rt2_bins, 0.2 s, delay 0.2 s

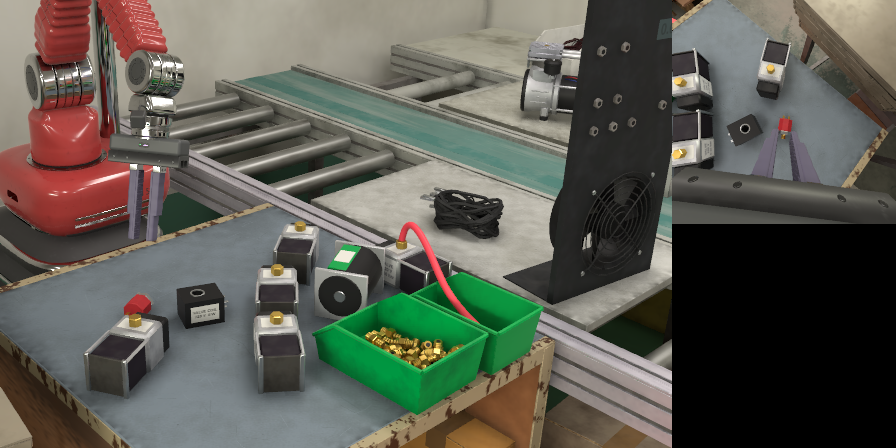R 595 -160 151, 19 -27 -94, -83 -56 -1, 21. Camera 1886 -933 838, -66 63 -41, 68 73 3

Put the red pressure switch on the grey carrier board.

0 128 128 128 129 128 128 125
